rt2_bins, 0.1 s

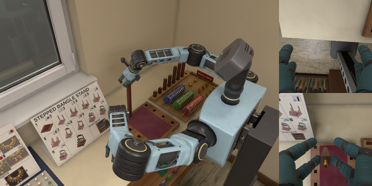R 606 -2 322, 45 -4 -89, -7 -100 1, 30, tips 19 -23 131, 19 23 131, -19 15 129, -19 -15 129. L 368 301 256, 0 0 -100, 0 -100 0, 112, tips 19 66 131, 19 -66 131, -19 -66 131, -19 66 131. Base. Camera -126 751 1174, 48 -57 -66, -76 -65 0

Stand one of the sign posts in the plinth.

0 129 137 127 128 128 128 187 128 128 128 128 128 128 128 128 128 128 128 128 128 128 128 128 128 128 0 128 128 128 128 128 128 128 128 128 128 128 128 128 128 128
